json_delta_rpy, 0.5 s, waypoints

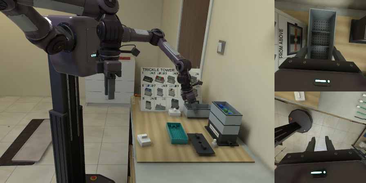R 384 -258 336, -1 -1 -100, 77 -64 0, 34. L 551 416 69, 33 20 -92, 52 -86 0, 81. Base. Camera 765 -803 584, -42 84 -34, 88 46 5

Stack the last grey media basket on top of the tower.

{"right": {"position": {"x": -0.8, "y": 0.1, "z": 0.3}, "rotation": {"roll": 0.1, "pitch": 0.0, "yaw": 0.0}}, "left": {"position": {"x": 9.0, "y": -11.1, "z": 179.9}, "rotation": {"roll": -0.1, "pitch": -0.1, "yaw": -5.1}, "grip": 0.64}, "base": {"forward": -0.1, "left": 0.2, "turn_left": 0.0}}
